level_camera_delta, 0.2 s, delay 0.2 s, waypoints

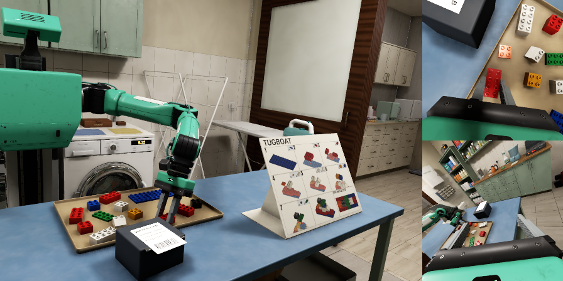R -545 204 677, 89 27 -37, -44 33 -83, 110. L -101 400 824, -20 93 -30, -82 1 57, 31. Base. Camera 431, 2 20 98, 100 -8 0

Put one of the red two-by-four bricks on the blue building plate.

R500500500500500500500 L493461528499500501469 B501500500
